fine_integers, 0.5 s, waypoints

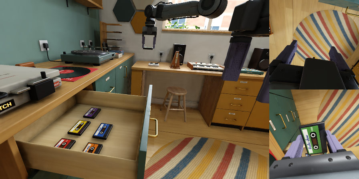R 418 -551 375, 0 0 -100, -100 -1 0, 63. L 210 160 358, 0 0 -100, 0 -100 0, 94. Base. Camera 368 395 418, 13 -92 -37, -99 -16 4
41758,-55095,37499,-22278,22148,23,6278,21008,16050,35832,-31415,1,0,9400,0,0,0

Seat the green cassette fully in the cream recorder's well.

41765,-55096,37544,-22334,22118,19,5279,21009,16042,35857,-31418,-2,-4,9400,2432,-3164,0
